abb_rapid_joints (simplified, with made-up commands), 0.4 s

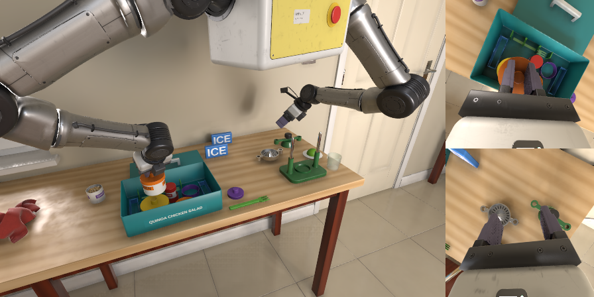R joints -43 14 17 124 43 -49 147, 237 -342 161, 61 21 -77, 32 -95 0, 70. L joints 18 70 -94 133 -27 -66 -77, 232 300 180, 63 0 -78, 0 -100 0, 20. Torso joints 581. Base. Camera -414 491 568, 71 -52 -46, -61 -79 -5
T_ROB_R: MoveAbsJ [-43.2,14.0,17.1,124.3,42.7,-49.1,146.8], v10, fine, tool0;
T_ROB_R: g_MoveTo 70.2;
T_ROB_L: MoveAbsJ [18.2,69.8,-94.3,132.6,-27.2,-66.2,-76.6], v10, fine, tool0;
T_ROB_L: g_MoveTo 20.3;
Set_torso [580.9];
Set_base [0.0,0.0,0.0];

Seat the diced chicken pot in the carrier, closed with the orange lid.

T_ROB_L: MoveAbsJ [15.2,62.9,-96.1,134.8,-30.7,-72.4,-81.7], v200, fine, tool0;
T_ROB_L: g_MoveTo 11.5;
Set_base [0.1,0.1,0.0];
